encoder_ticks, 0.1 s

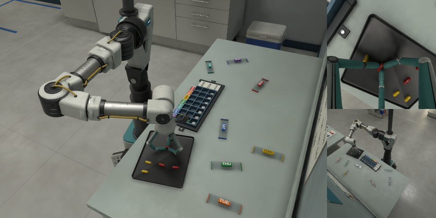R joints 86 103 -89 121 -93 82 -75, 315 -449 835, 0 -1 -100, 6 -100 1, 12, tips 0 -12 167, 10 6 167, -10 6 167. Torso joints 283. Base. Camera 588 -1121 1744, -28 68 -68, 95 32 -7
3031,3225,1030,3429,988,2982,1191,12,0,-12,167,10,6,167,-10,6,167,283,0,0,2048

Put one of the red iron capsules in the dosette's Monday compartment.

3045,3201,1068,3455,1008,3031,1251,7,0,-9,166,8,4,166,-9,5,166,283,0,0,2048
